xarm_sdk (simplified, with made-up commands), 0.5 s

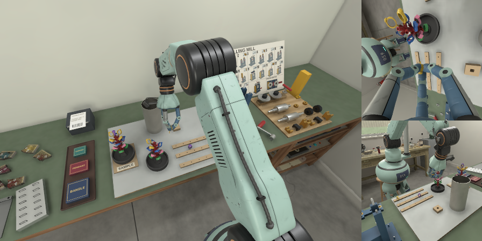R 467 -85 167, -42 22 -88, 50 -75 -43, 0, tips 0 -6 146, 6 5 146, -6 5 146. Base. Camera 37 164 736, 56 -40 -73, -58 -82 0
arm.set_servo_cartesian([466.9, -84.7, 167.1, -154.0, 11.9, 39.7])
arm.set_gripper_position(0)
arm.move_thumb(0.0, -6.4, 146.0)
arm.move_index(5.8, 4.7, 145.7)
arm.move_middle(-6.2, 5.1, 145.8)
base.move(0.0, 0.0, 0.0)

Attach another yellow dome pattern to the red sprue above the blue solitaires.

arm.set_servo_cartesian([469.1, -22.7, 168.8, -141.2, 9.3, 44.2])
arm.move_thumb(0.0, 1.6, 141.6)
arm.move_index(-3.6, -1.9, 139.5)
arm.move_middle(2.8, -2.1, 139.5)
